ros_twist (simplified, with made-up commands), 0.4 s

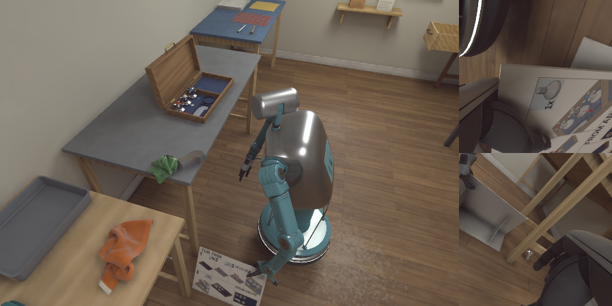R 399 -161 378, 9 24 -97, 33 91 26, 40, tips 15 9 125, 15 84 125, 7 44 74. L 201 392 212, 62 42 -66, -6 87 49, 1, tips 14 -35 125, 21 -50 125, 3 -53 123. Base. Camera 122 1071 1824, 21 -69 -69, -95 -31 1

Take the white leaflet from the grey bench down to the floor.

right_twist: {linear: {x: 0.000, y: 0.000, z: 0.000}, angular: {x: 0.00, y: 0.00, z: 0.00}}
right_gripper: {position: 0.040}
right_thumb: {thumb_x: 0.000, thumb_y: 0.000, thumb_z: 0.000}
right_index: {index_x: 0.000, index_y: 0.000, index_z: 0.000}
right_middle: {middle_x: 0.000, middle_y: 0.000, middle_z: 0.000}
left_twist: {linear: {x: 0.000, y: 0.000, z: 0.000}, angular: {x: 0.00, y: 0.00, z: 0.00}}
left_gripper: {position: 0.031}
left_thumb: {thumb_x: 0.003, thumb_y: 0.031, thumb_z: 0.000}
left_index: {index_x: -0.001, index_y: -0.049, index_z: -0.001}
left_middle: {middle_x: 0.001, middle_y: -0.035, middle_z: 0.004}
cmd_vel: {linear: {x: 0.000, y: 0.000}, angular: {z: 0.000}}
